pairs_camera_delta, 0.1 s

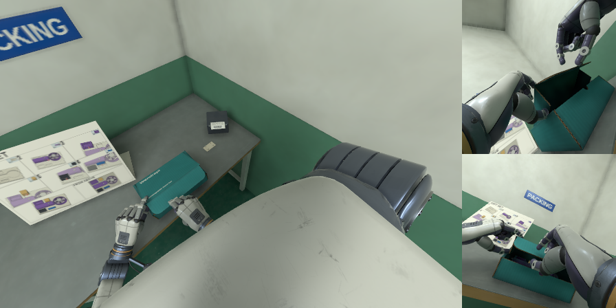R -206 192 581, -71 -2 70, -37 -84 -40, 14, tips 15 27 124, 15 67 125, 6 43 74, -10 41 66, -22 39 59. L -320 193 611, 14 -63 77, -21 74 64, 29, tips 14 -19 124, 15 -83 126, 7 -44 72, -10 -41 64, -22 -39 58. Base. Camera 1518, 0 -56 -83

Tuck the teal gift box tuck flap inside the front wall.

R: position x=-3 y=-1 z=+6 grip=-1 thumb thumb_x=+0 thumb_y=-1 thumb_z=+0 index index_x=+0 index_y=-1 index_z=+0 middle middle_x=+0 middle_y=+0 middle_z=-1 ring ring_x=+0 ring_y=+0 ring_z=+0 little little_x=+0 little_y=+0 little_z=+0 | L: position x=+0 y=+0 z=+1 rotation rx=-0.2 ry=+0.1 rz=-0.1 grip=+4 thumb thumb_x=+2 thumb_y=+4 thumb_z=+1 index index_x=+0 index_y=+2 index_z=+0 middle middle_x=+0 middle_y=+0 middle_z=-1 ring ring_x=+0 ring_y=+0 ring_z=+0 little little_x=+1 little_y=+0 little_z=-1 | base forward=+0 left=+0 turn_left=+0.0
